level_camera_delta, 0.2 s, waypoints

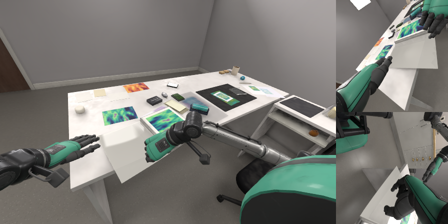R -3 433 309, -14 83 55, -79 24 -56, 27, tips 15 17 124, 15 76 126, 6 43 74, -10 40 66, -21 39 60. L -250 427 235, 2 100 9, -15 10 -98, 30, tips 56 -104 74, 27 -143 97, 5 -154 102, -17 -145 97, -40 -121 88. Camera 498, 6 60 80, 99 -10 0

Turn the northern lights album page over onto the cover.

R541498533495503513501t500500500i500500500m500500500r500500500l500500500 L535510512500502500501t500500500i500500499m500501499r500500500l499497496
